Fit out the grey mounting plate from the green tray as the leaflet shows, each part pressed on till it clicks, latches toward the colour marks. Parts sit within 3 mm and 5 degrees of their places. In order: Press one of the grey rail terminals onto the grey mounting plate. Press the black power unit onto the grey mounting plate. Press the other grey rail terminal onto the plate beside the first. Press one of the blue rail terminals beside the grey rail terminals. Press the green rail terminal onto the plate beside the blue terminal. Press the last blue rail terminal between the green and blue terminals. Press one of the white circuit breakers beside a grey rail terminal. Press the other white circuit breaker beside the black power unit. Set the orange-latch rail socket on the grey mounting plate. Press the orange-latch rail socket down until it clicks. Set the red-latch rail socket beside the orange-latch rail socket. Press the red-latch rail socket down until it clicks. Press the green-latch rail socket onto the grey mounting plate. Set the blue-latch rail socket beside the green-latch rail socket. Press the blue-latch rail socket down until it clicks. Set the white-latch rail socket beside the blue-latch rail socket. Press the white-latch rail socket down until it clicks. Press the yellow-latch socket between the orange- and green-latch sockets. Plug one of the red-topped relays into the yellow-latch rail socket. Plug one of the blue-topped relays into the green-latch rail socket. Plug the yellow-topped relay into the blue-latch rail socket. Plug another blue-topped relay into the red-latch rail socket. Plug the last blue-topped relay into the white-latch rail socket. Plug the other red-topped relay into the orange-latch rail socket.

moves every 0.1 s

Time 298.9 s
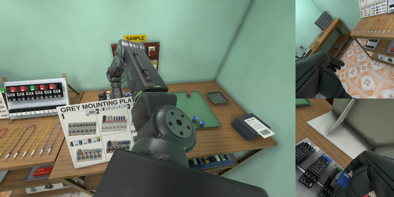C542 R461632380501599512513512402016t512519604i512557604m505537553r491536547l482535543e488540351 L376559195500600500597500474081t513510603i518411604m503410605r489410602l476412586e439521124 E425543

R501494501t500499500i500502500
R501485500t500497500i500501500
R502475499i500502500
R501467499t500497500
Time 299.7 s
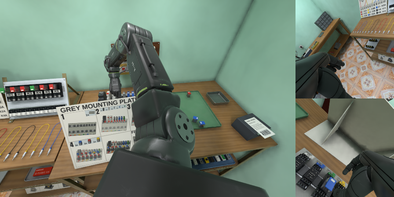C542 R461616380500599512513512402021t512515604i512561605m505537555r491536549l481535544e493529350 L377559195500600500597500474081t513510603i518411604m503410605r489410602l476412586e439521124 E425543

R501473499t500500501m500500505r500499505l501498504
Rm500500504r500499504l501499503
Rm500500504
Rr500500502
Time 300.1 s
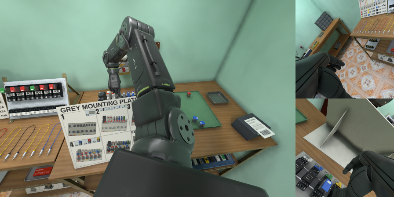C542 R461609380500599512513512402023t512515605i512563605m505537561r491534554l482533549e495525349 L376559195500600500597500474081t513510603i518411604m503410605r489410602l476412586e439521124 E425543

R501499499r500500501l500500501
hold
R502498499
R503495499501502500500
R507489501502505500500e504490497
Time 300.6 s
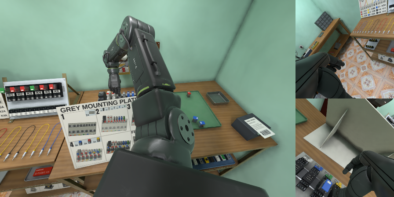C542 R461609380500599512512512401023t512515605i512563606m506537562r491534555l482533550e495525349 L376559195500600500597500474081t513510603i518411604m503410605r489410602l476412586e439521124 E425543

R513481502504510499500e509481494
R520473503505515499500e515473491
R529465504505520499500e523467488
R538461503505526500500
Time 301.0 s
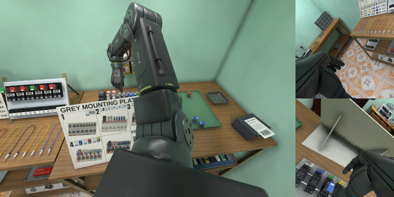C542 R468600382504598517495517402023t512515605i512563606m506537562r491534555l482533550e500517346 L377559195500600500597500474081t513510603i518411604m503410605r489410602l476412586e439521124 E425543

R548459502504531501500
R556462499503536502500
R563467494500539503500e556468476
R565474489497541505500e561475474
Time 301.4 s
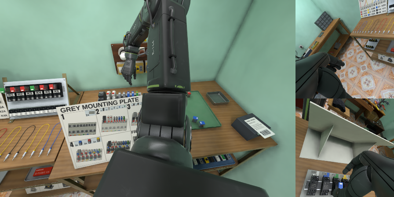C542 R483589382507598519463520409023t512515605i512563606m506537562r491534555l482533550e515505340 L376559195500600500597500474081t513510603i518411604m503410605r489410602l476412586e439522124 E425543

R563483483494541506500e563483474
R558491479492539507500e561490474
R549498477490535508500e555496477
R539502478490530508500e546501480
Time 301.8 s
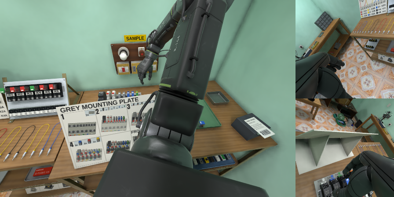C542 R503585375504600507423508436023t512515605i512563606m506537562r491534555l482533550e534500331 L376559195500600500597500474081t513510603i518411604m503410605r489410602l476412586e438522124 E425543

R528504482491523506500e535503485
R518504487494515504500
hold
hold
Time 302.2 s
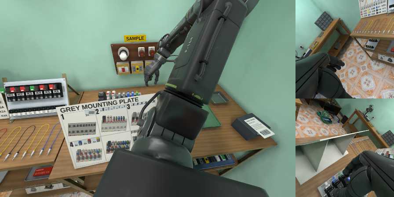C542 R508586371500600500413500450023t512515605i512563606m506537562r491534555l482533550e544501327 L376559195500600500597500474081t513510603i518411604m503410605r489410602l476412586e438521124 E425543

hold
hold
hold
R502501499500499500500
R508507500501495499500
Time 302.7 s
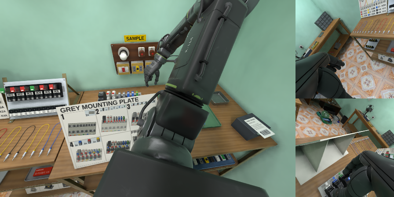C542 R509587371500600500414500450023t512515605i512563606m506537562r491534555l482533550e544501327 L376559195500600500597500474081t513510603i518411604m503410605r489410602l476412586e438521124 E425543

R519520500504488498500e495506509
R533535500506478496500e490510516
R548549499507467495500e485515522
R562557495506458494500e483520527
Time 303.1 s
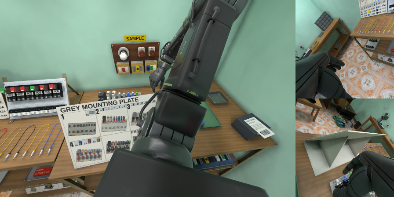C542 R519598371503600506429507430023t512515605i512563606m506537562r491534555l482533550e542504331 L376559195500600500597500474081t513510603i518411604m503410605r489410602l476412586e438521124 E425543

R573558489503452495500e482524528
R579554483499449496500e483526527
R579545479495451498500e484527525
R571534477493456500500e487525521
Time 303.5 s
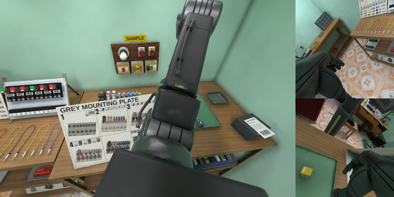C542 R540614367502600508469508405023t512515605i512563606m506537562r491534555l482533550e537512340 L376559195500600500597500474081t513510603i518411604m503410605r489410602l476412586e438521124 E425543

R558523479492464500500e489521516
R541513484493475500500e493514510
R524506490e495508506
R511502495498494500500
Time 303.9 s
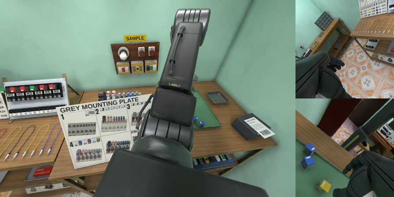C542 R556620361500600500502500400023t512515605i512563606m506537562r491534555l482533550e535518344 L376559195500600500597500474081t513510603i518411604m503410605r489410602l476412586e438521124 E425543

hold
hold
hold
R500506499t500501500
R500514499
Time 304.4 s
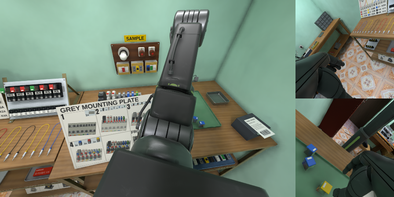C542 R556621361500600500503500400022t512515605i512563606m506537562r491534555l482533550e534518345 L376559195500600500597500474081t513510603i518411604m503410605r489410602l476412586e438521124 E425543

R500524499
R501530499500499499500
R501532499
R501531499
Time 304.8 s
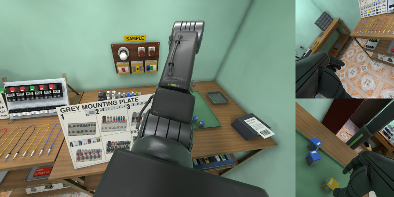C542 R556631361501600500504499400022t512516605i512563606m506537562r491534555l482533550e535525347 L376559195500600500597500474081t513510603i518411604m503410605r489410602l476412586e438521124 E425543

R500526499
R500522499
R500516499
R501512499
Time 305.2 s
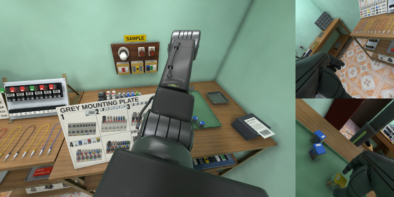C542 R556638361501600500504499400022t512516605i512563606m506537562r491534555l482533550e535532350 L376559195500600500597500474081t513510603i518411604m503410605r489410602l476412586e438521124 E425543

R501507499
hold
hold
R501500499
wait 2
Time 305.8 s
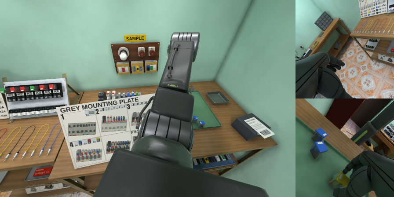C542 R556639361501600500504500400022t512516605i512563606m506537562r491534555l482533550e535533350 L376559195500600500597500474081t513510603i518411604m503410605r489410602l476412586e438521124 E425543

Rt500506500i500494500
hold
Rt500506500i500494500
Rt500506500i500494500
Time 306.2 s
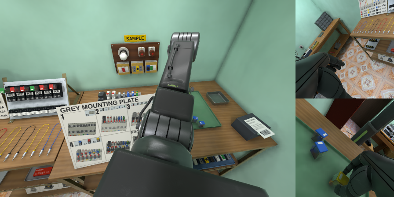C542 R556639361501600500504500400013t512522605i512557606m506537562r491534555l482533550e535533350 L376559195500600500597500474081t513510603i518411604m503410605r489410602l476412586e438521124 E425543

Rt500505500i500494500
Rt500506500i501494500
Rt501505498i501494498
Rt501513495i502486495m500500498r500500498l500500499
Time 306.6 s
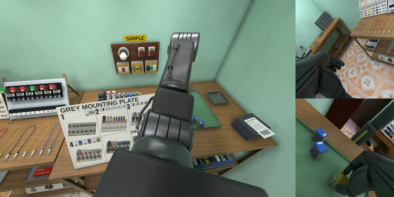C542 R556639361501600500504500400009t512524605i513554606m506537562r491534555l482533550e535533350 L376559195500600500597500474081t513510603i518411604m503410605r489410602l476412586e438521124 E425543

Rt502520492i503480492m500500497l501500498
Rt502522492i503480492r500500497
R501496499i504480492m500500497l501501498
R501490499r500500498l501500498
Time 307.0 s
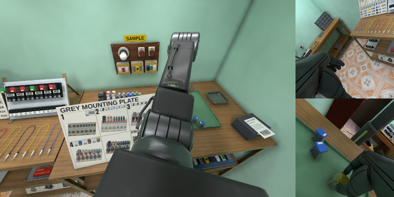C542 R556639361501600500504500400008t512525604i514553605m506537559r491534552l483533547e535533350 L376559195500600500597500474081t513510603i518411604m503410605r489410602l476412586e438521124 E425543

R500480499m500500497r500500498l500500498
R498471499500501500500r500500498l500500498
R491462501500505500500
R480457504500511501500t507520493i499479491m500500498r500500498l500501498
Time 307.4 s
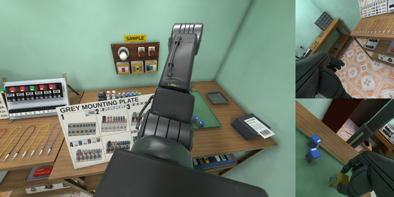C542 R555630362501600500501500400007t510526604i518553606m506537556r492534550l482533545e534527348 L376559195500600500597500474081t513510603i518411604m503410605r489410602l476412586e438521124 E425543

R465457508500518501500
R451463511500525501500
R440471513500531500500t506521493m500500498r500501498l500501499
R434479515499535500500
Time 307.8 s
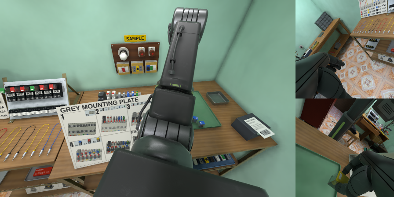C542 R539618366501600501474501403008t514525604i515553605m506537554r492534548l482534543e533517345 L376559195500600500597500474081t513510603i518411604m503410605r489410602l476412586e438521124 E425543

R431486517500536501500
R430491517500537501500
R429495517500537502500
R429497517500537501500i502480492m500501499r500501500
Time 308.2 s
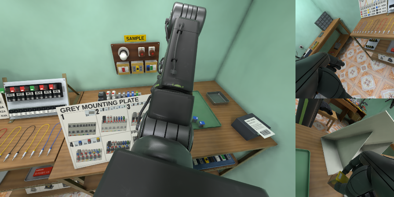C542 R517616371502600500438501421008t515525605i515553606m506537553r492535547l482535543e530516344 L376559195500600500597500474081t513510603i518411604m503410605r489410602l476412586e438521124 E425543

R429500516500537502500
R429502516500538501500
R429505516500538502500t504521492i496478490r500501499
R429508517500537501500
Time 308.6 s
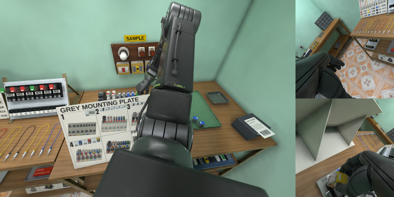C542 R494617377502600499412501452007t512526604i521553606m506538552r492536547l482535543e527516346 L376559195500600500597500474081t513510603i518411604m503410605r489410602l476412586e439521124 E425543

R434513515500535502500t507521492
R442518513501531501500
R456523510501524501500t508521492i497478490
R473525506501515501500
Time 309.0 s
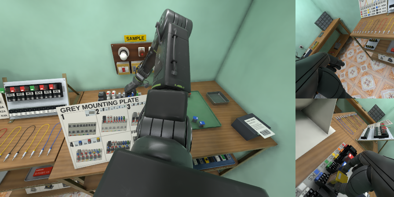C542 R476623381501600499402501482008t516525605i517553606m506538552r492536547l482535543e523521348 L376559195500600500597500474081t513510603i518411604m503410605r489410602l476412586e439521124 E425543

R487522503
R495514501i501480492
Rt500521492
R500501500501501501500
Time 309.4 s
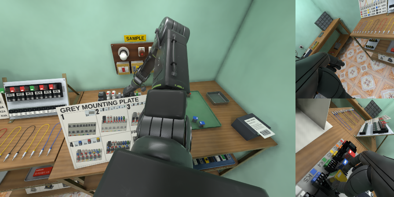C542 R474628382501600499401500486008t520525605i518553606m506538552r492536547l482535543e523526350 L376559195500600500597500474081t513510603i518411604m503410605r489410602l476412586e439521124 E425543

Rt498521492i499479491
hold
hold
R501500499503498501500t502521492i497478490
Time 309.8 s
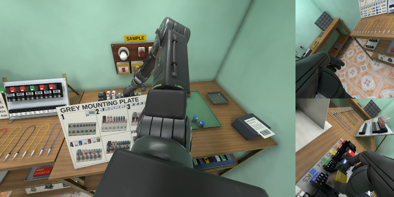C542 R474628382500600500401500487008t515525605i521553606m506538552r492536547l482535543e523526351 L376559195500600500597500474081t513510603i518411604m503410605r489410602l476412586e439521124 E425543

R501500499506496501500
R500500499508494502500t505521492i499479491
R500500500508494502500t501521492i503482493
R500500500507495502500
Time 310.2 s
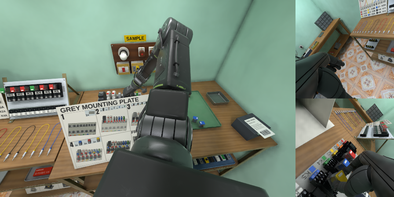C542 R473628382498600507402499481007t521526604i513553605m506538552r492536547l482535543e525526350 L376559195500600500597500474081t513510603i518411604m503410605r489410602l476412586e439521124 E425543

R501500500506496501500t497520493
R501500500505497501500
Rt496520493i504481493
hold
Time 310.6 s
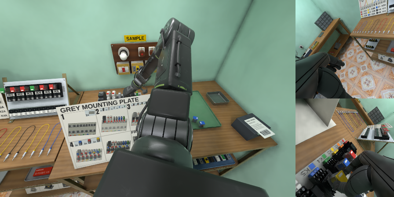C542 R473628383497599512403499478008t519526604i514553605m506538552r492536547l482535543e526527350 L376559195500600500597500474081t513510603i518411604m503410605r489410602l476412586e439521124 E425543

R501499499501499500500
Rt498520493i501479491
hold
hold
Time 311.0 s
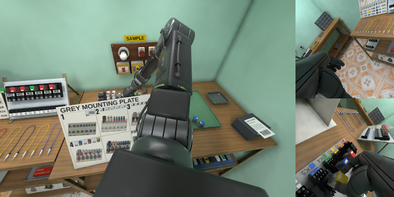C542 R474628383497599513403500477008t513525604i517553606m506538552r492536547l482535543e527527350 L376559195500600500597500474081t513510603i518411604m503410605r489410602l476412586e439521124 E425543

R501500499500503501500t503520493i499479491
R501500498500505501500
R502500498499506501500t505521492
R502500498499505501500i503480492
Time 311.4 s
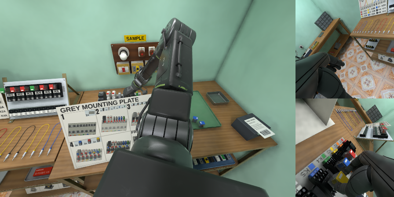C542 R474629383496599513402499481008t515525605i513553605m506538552r492536547l482535543e527527350 L376559195500600500597500474081t513510603i518411604m503410605r489410602l476412586e439521124 E425543

hold
Rt500521492
hold
hold
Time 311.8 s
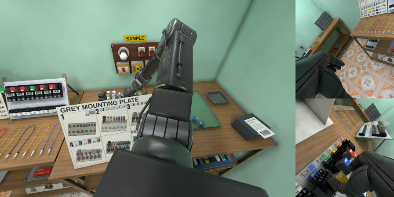C542 R474629383496599512401498484008t517525604i513553605m506538552r492536547l482535543e528527350 L376559195500600500597500474081t513510603i518411604m503410605r489410602l476412586e439521124 E425543

R501499498501497500500t498520493i504480492
R501499498500494500500
R501499498500492500500
R501499498500493500500
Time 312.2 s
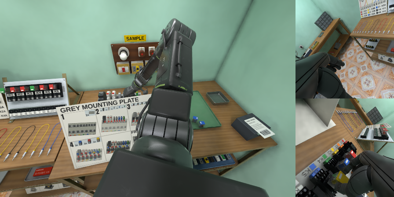C542 R474629382496599512402498479008t515525605i515553605m506538552r492536547l482535543e527527350 L376559195500600500597500474081t513510603i518411604m503410605r489410602l476412586e439521124 E425543

hold
hold
hold
R500499499500509499500
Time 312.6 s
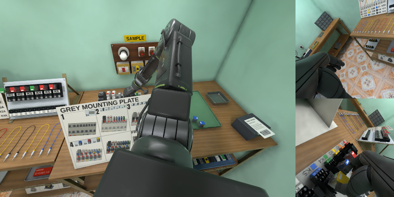C542 R474629382495599512403498475008t513525605i515553605m506538552r492536547l482535543e527527350 L376559195500600500597500474081t513510603i518411604m503410605r489410602l476412586e439521124 E425543

R500500498499517499500
R500501498499517500500t503521492
R501501498500511500500
R501502499
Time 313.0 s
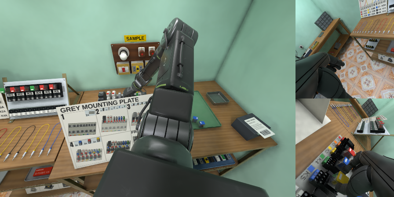C542 R474629382498599512400499491008t513525604i515553605m506538552r492536547l482535543e529527350 L376559195500600500597500474081t513510603i518411604m503410605r489410602l476412586e439521124 E425543

R501503499
hold
Rt504520492i501479491
hold
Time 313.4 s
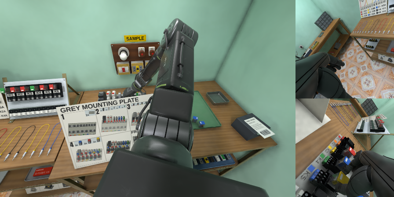C542 R474630382498599512400499492008t513525604i513553605m506538552r492536547l482535543e529527350 L376559195500600500597500474081t513510603i518411604m503410605r489410602l476412586e439521124 E425543

hold
Rt504521493i504480492
hold
R501500499
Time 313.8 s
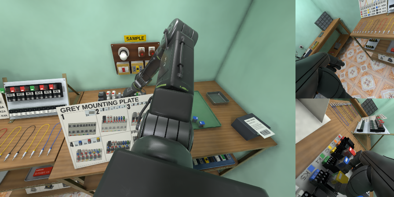C542 R474630382498599512400499492008t515525604i517553606m506538552r492536547l482535543e529527350 L376559195500600500597500474081t513510603i518411604m503410605r489410602l476412586e439521124 E425543

R501499499
R501496500
R501495499
R501495499
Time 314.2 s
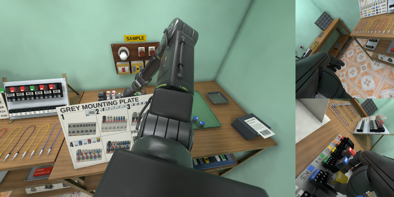C542 R474629382498599512400499492008t514525605i518553606m506538552r492536547l482535543e529527350 L376559195500600500597500474081t513510603i518411604m503410605r489410602l476412586e439521124 E425543

hold
hold
Rt504521492i499479491
hold
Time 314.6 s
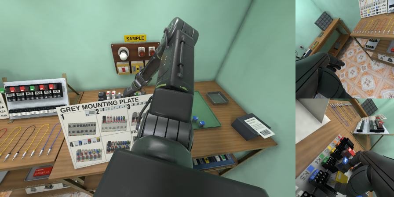C542 R474629382498599512400499492008t514525604i521552606m506538552r492536547l482535543e529526349 L376559195500600500597500474081t513510603i518411604m503410605r489410602l476412586e439521124 E425543

hold
R501498500499502501500t505521492i495478490
R501498500498504501500
R501498500497504501500t507521493
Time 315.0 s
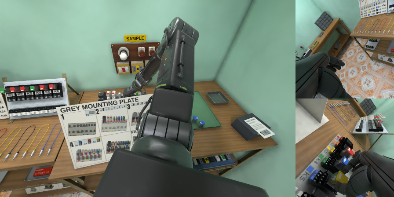C542 R474629382497599511400498494008t516525605i515553605m506538552r492536547l482535543e529526349 L376559195500600500597500474081t513510603i518411604m503410605r489410602l476412586e439521124 E425543

R501499500497503501500t506521492i500479491
Rt503521492i502481492
hold
Rt497521493
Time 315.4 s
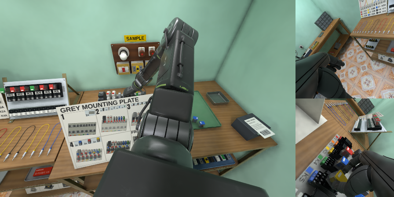C542 R474629382497600509400497496008t521525604i517553606m506538552r492536547l482535543e529526350 L376559195500600500597500474081t513510603i518411604m503410605r489410602l476412586e439521124 E425543

Ri500479491
hold
hold
R500499499500496500500
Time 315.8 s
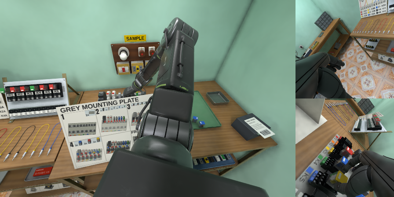C542 R474629382497600509400497496008t516525605i518553606m506538552r492536547l482535543e529526350 L376559195500600500597500474081t513510603i518411604m503410605r489410602l476412586e439521124 E425543

R500499499500493500500t503521492
R500499500500490500500
R500499500500490500500
R501499500500491500500
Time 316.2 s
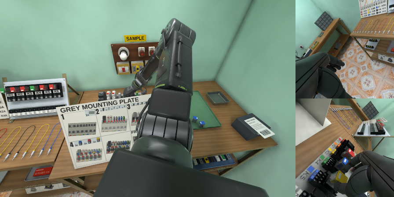C542 R474629382496600508401497486008t516525605i518553606m506538552r492536547l482535543e527527350 L376559195500600500597500474081t513510603i518411604m503410605r489410602l476412586e439521124 E425543

R501499499500493500500
R501499499500495500500
R500499499500496500500
hold
